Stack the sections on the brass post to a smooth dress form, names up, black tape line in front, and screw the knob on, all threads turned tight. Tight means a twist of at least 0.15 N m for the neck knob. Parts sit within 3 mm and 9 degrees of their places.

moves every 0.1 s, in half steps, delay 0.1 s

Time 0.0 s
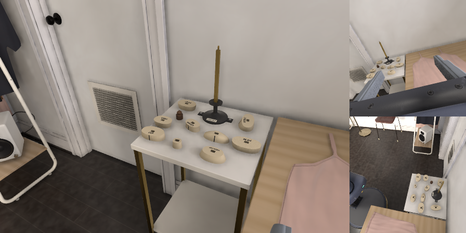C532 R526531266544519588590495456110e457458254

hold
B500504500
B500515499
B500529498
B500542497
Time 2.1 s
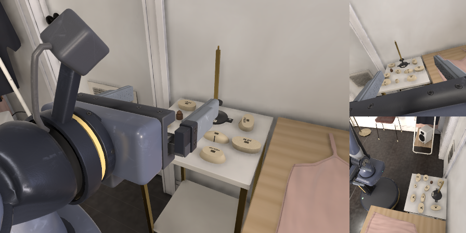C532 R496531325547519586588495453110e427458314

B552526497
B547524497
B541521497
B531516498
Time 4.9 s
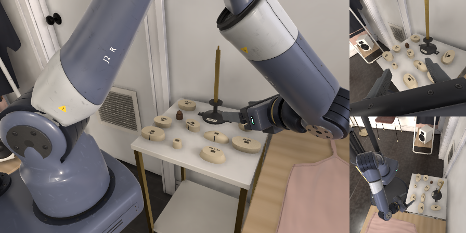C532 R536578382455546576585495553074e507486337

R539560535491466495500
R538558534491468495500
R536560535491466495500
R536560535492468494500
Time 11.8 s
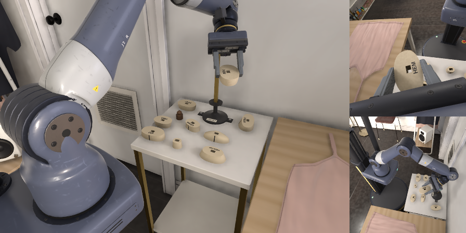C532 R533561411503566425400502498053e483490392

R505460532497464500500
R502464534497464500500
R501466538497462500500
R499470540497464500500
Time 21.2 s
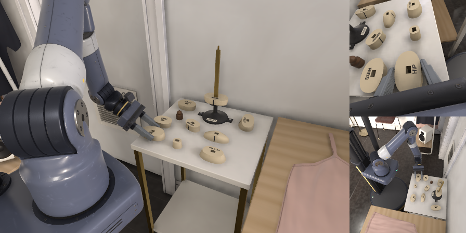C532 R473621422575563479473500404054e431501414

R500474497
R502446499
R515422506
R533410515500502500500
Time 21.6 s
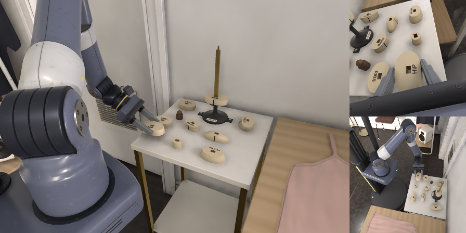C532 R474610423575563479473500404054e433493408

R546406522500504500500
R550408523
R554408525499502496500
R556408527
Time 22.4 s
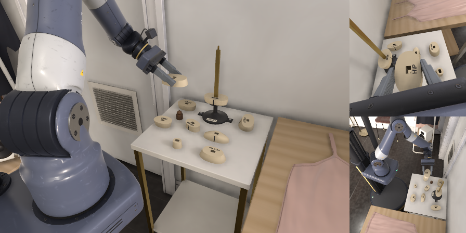C532 R498570435575562476470500405054e447474388

R563414526500502497500
R568416527
R571424527
R575430529
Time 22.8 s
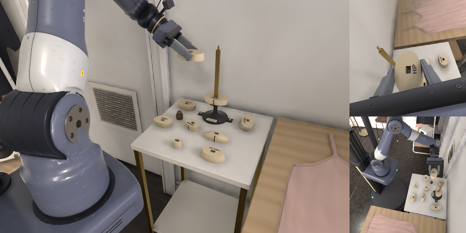C532 R513552441575562475469500405054e452472384

R584450532
R589472533500502500500
R569502524501502502500
R541520513
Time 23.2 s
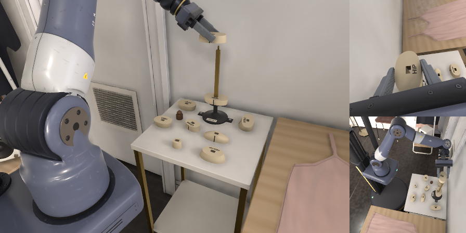C532 R529545447574562474467500406054e458475387

R518518503
hold
hold
hold
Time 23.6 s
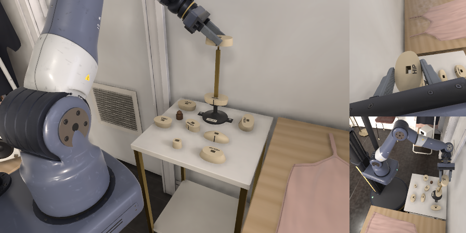C532 R533548448574562475468500405054e461478390

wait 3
R499498496
hold
hold
R499498498
hold
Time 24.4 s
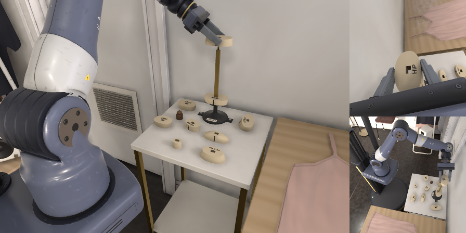C532 R533548448574562475468500405054e461478390

R500504497
R500518497
R500526497
R499528498
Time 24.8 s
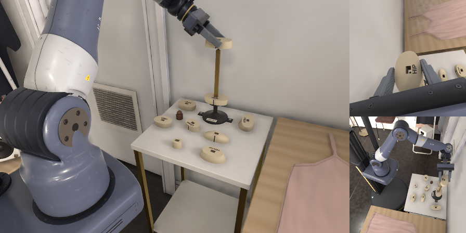C532 R533551448574562475467500405054e461478390

R499536498
R500550497
R500570497
R500584497
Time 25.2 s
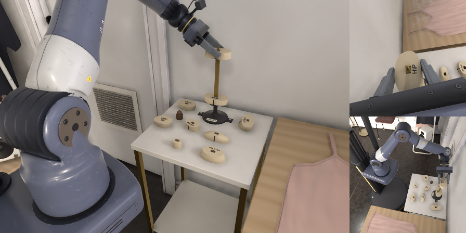C532 R533561448574562475468500405054e462481393

R499596498
R499598498
R500592497
R500590497
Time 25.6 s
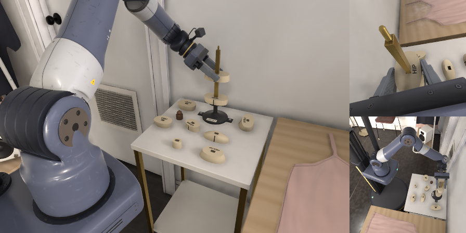C532 R533582448574562475468500405054e465489401

R499574498
R499550498
R499530498
hold
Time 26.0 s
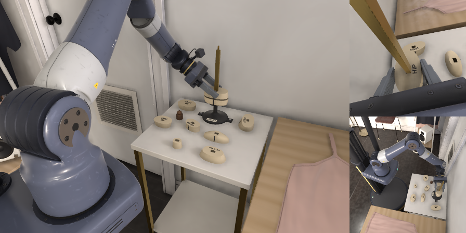C532 R533597448574562475468500405054e467498407

hold
R500502497498500501518
hold
R500500497
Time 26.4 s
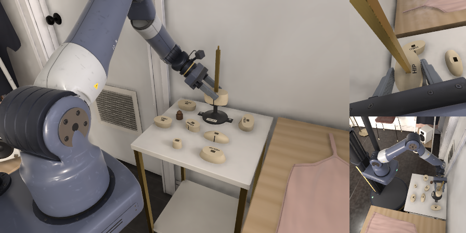C532 R533598448574562474468500405061e468500408

hold
hold
hold
R484488503
R465474508
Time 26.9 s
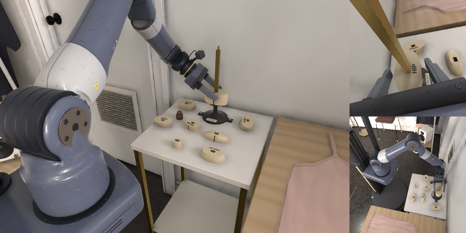C532 R532598448574562474468499405072e467499408

R449460501503500500500
R443456485503502500500
R451466453502504499500
R462484422502506499497
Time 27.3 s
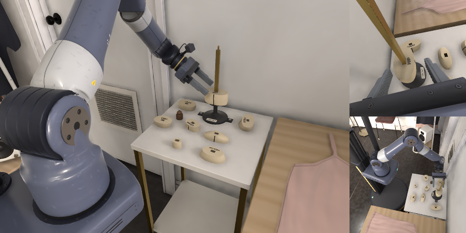C532 R521589447574563475467501406072e460490404

R473502408501508502500
R482520403501510502500
R491532407500510500500
R495538409498510501500
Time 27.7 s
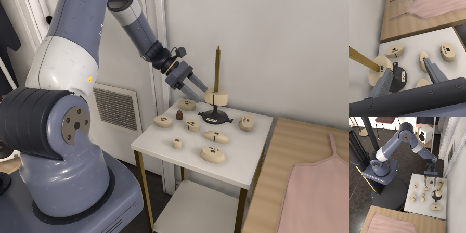C532 R516591430572563472462502407069e459485398

R499544410498512501500
R498546413498512501500
R498546416498510501500
R499544420498508501500
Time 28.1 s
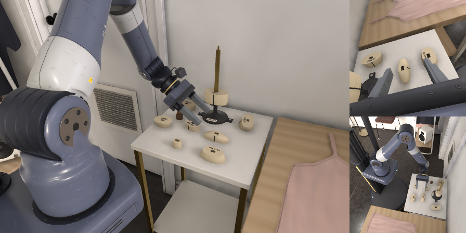C532 R515600410570563465455501411069e463485398

R501538435498508501500
R501528450500506500500
R501514473500504500500
R500502490
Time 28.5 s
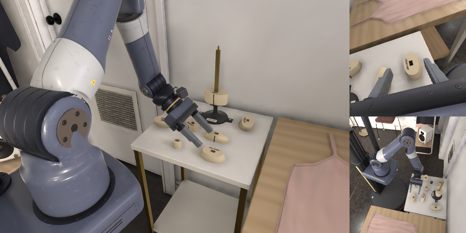C532 R516609396567563461450500413069e468489400

hold
hold
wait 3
R503500500
hold
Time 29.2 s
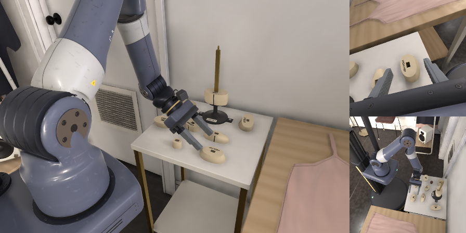C532 R516609395567563461449500414069e468489400

hold
R499498498
hold
R505506496
R511522491
